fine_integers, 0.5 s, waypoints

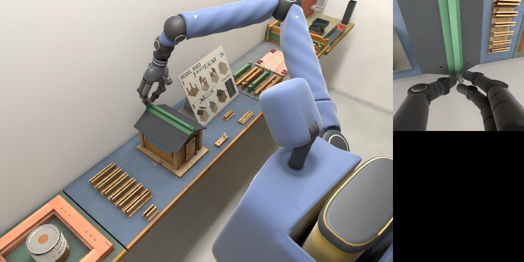R 750 4 237, 14 26 -96, -4 97 26, 4, tips 0 -15 176, 15 17 178, -15 7 175. Base. Camera -148 535 1066, 53 -47 -70, -65 -76 2
74965,439,23736,-310,29671,3909,449,0,-1528,17555,1517,1688,17840,-1517,654,17474,0,0,0

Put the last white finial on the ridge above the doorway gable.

74965,438,23798,-318,29657,3876,1877,0,-2080,17599,1517,1989,17798,-1517,1989,17755,-3,-5,2
